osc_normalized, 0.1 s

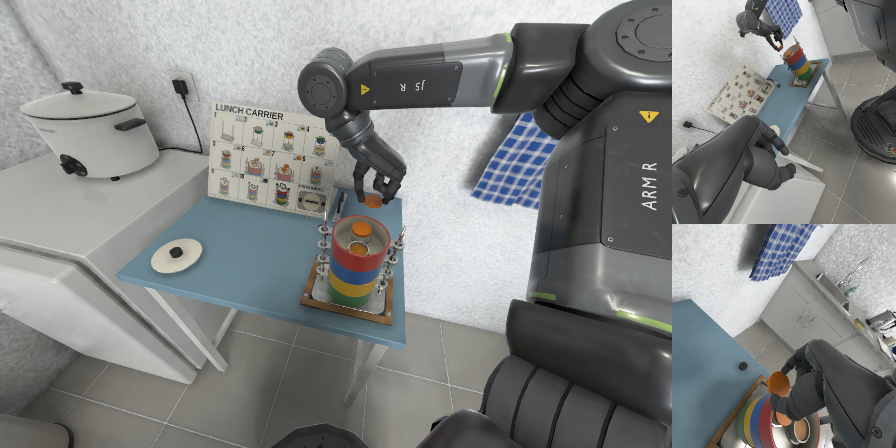R 413 -323 1021, 1 0 -100, -53 -85 0, 21, tips 16 22 124, 15 71 125, 6 45 62, -10 42 56, -22 42 51. L 394 337 1101, 0 -1 -100, -25 97 -1, 5, tips 15 -32 124, 15 -62 126, 6 -43 74, -10 -40 66, -22 -39 59. Base. Head -31 35. Camera 144 -45 1280, 61 -43 -67, -52 -85 8

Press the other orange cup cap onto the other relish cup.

[-0.090, 0.107, 0.047, 0.008, -0.009, -0.074, 0.89, 0.000, 0.000, 0.000, 0.000, 0.000, 0.000, 0.000, 0.000, 0.000, 0.000, 0.000, 0.000, 0.000, 0.000, 0.000, 0.000, 0.000, 0.000, 0.000, 0.000, 0.000, 0.88, 0.000, 0.000, 0.000, 0.000, 0.000, 0.000, 0.000, 0.000, 0.000, 0.000, 0.000, 0.000, 0.000, 0.000, 0.000, 0.000, 0.000, 0.000, 0.000, 0.000]
